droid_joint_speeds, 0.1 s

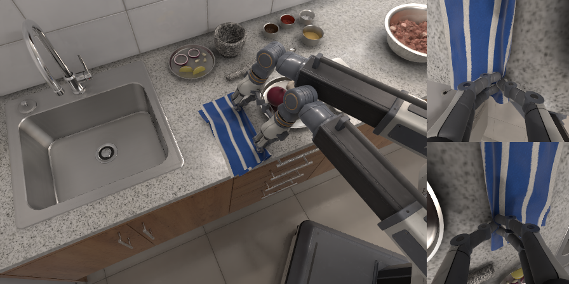R joints 16 87 211 13 -74 -62, 723 -314 26, 28 14 -95, 68 67 30, 0, tips 0 -9 145, 12 3 146, -12 2 147. L joints -39 87 212 -16 -83 86, 600 -187 26, 24 17 -96, -66 -69 -29, 0, tips 0 8 145, 12 -3 147, -12 -4 146. Torso joints 663. Camera 578 261 858, 19 -43 -88, -93 -37 -1

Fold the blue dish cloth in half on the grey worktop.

[0.00, 0.00, 0.000, 0.00, 0.00, 0.00, 1.00, 0.000, -0.110, 0.040, 0.000, 0.110, 0.030, 0.000, 0.130, 0.040, -0.02, -0.01, -0.002, 0.00, 0.00, 0.03, 1.00, 0.000, 0.110, 0.040, 0.000, -0.130, 0.030, 0.000, -0.110, 0.030, 0.000]
